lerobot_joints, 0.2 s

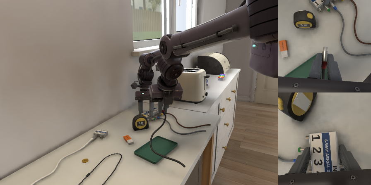R joints 77 27 -96 59 -63 13 63, 591 -126 25, 0 34 -94, 87 -47 -17, 57. L joints 94 49 -105 108 -50 5 77, 494 85 136, 15 -45 -88, -95 -30 -1, 10. Torso joints 740. Base. Camera 457 796 422, 17 -94 -29, -99 -16 -5
{"right_j1.pos": 77.1, "right_j2.pos": 26.8, "right_j3.pos": -95.9, "right_j4.pos": 59.1, "right_j5.pos": -63.3, "right_j6.pos": 12.8, "right_j7.pos": 62.9, "right_grip.pos": 51, "left_j1.pos": 94.0, "left_j2.pos": 48.9, "left_j3.pos": -105.3, "left_j4.pos": 108.2, "left_j5.pos": -49.5, "left_j6.pos": 4.8, "left_j7.pos": 77.2, "left_grip.pos": 9, "t1.pos": 739.8, "forward.pos": 0.0, "left.pos": 0.0, "turn_left.pos": 0.0}

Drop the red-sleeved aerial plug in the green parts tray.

{"right_j1.pos": 76.7, "right_j2.pos": 26.3, "right_j3.pos": -96.1, "right_j4.pos": 58.3, "right_j5.pos": -63.1, "right_j6.pos": 13.0, "right_j7.pos": 62.8, "right_grip.pos": 42, "left_j1.pos": 94.7, "left_j2.pos": 51.8, "left_j3.pos": -107.9, "left_j4.pos": 105.9, "left_j5.pos": -50.1, "left_j6.pos": 11.5, "left_j7.pos": 64.4, "left_grip.pos": 0, "t1.pos": 742.4, "forward.pos": 0.0, "left.pos": 0.0, "turn_left.pos": 0.0}
